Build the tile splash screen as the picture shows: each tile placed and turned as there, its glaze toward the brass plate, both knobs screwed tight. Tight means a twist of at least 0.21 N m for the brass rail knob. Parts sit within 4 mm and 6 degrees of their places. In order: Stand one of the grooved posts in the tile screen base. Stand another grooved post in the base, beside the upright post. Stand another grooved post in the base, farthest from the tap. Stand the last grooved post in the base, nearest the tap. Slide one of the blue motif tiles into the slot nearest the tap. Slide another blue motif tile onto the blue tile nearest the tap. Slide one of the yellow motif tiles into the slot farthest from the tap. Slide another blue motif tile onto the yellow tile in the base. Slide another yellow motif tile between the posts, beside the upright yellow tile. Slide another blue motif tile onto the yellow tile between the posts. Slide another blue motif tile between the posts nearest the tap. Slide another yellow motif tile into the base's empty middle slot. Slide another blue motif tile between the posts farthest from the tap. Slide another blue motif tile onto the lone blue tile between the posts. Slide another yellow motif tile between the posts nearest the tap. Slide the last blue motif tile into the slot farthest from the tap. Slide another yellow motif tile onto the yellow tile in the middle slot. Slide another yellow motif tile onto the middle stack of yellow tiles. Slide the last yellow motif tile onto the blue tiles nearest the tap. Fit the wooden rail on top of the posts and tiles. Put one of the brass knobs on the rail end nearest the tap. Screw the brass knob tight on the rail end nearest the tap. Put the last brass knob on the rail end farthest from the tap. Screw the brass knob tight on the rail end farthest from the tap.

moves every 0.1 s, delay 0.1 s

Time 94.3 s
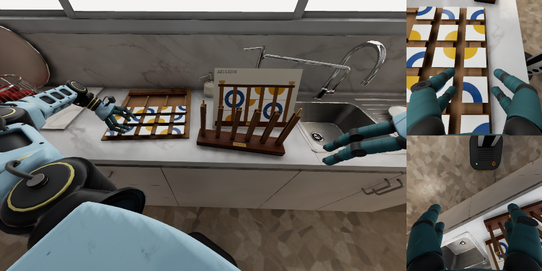C549 R579556278500600500415500553112t519434631i519566631m481566631r481434631e610511208 L410618371562579502503500400066t518541631i519459631m481459631r481541631e396554299 E532549

L501523498
L500519499
hold
L500505498
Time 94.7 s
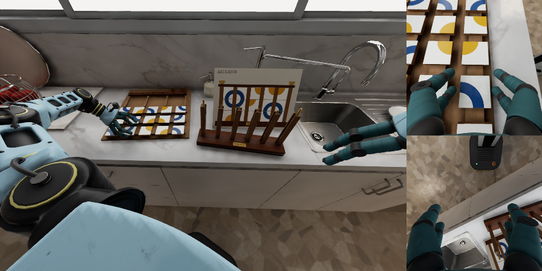C549 R579556278500600500415500553112t519434631i519566631m481566631r481434631e610511208 L410625371562579502503500400066t518541631i519459631m481459631r481541631e397555301 E532549

hold
hold
hold
L500499499
hold
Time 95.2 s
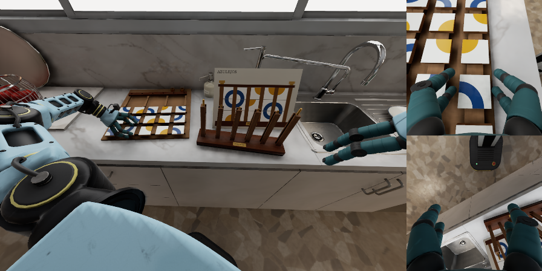C549 R579556278500600500415500553112t519434631i519566631m481566631r481434631e610511208 L410626371562579502503500400066t518541631i519459631m481459631r481541631e397555301 E532549

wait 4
L503499498
L503499497
hold
L501498498
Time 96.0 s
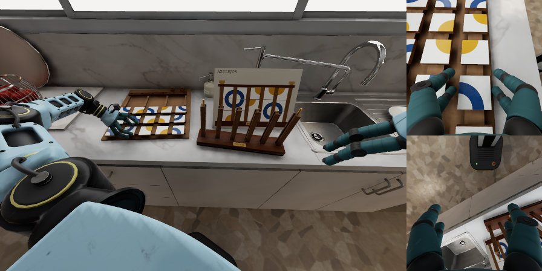C549 R579556278500600500415500553112t519434631i519566631m481566631r481434631e610511208 L411626371562579502503500400066t518541631i519459631m481459631r481541631e397555301 E532549

hold
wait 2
Lt500494500i500504500m500505500r500495500
hold
Li500504500m500505500
